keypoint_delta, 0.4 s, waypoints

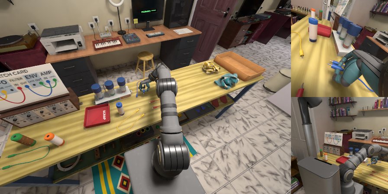R -15 617 565, -9 91 -40, -98 0 21, 3, tips 15 27 90, 16 47 92, 6 37 54. Base. Camera 669, 0 77 64, 100 0 0

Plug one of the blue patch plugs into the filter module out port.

R482412479468495494480495500t501508497i501493496m500500500 B500500500
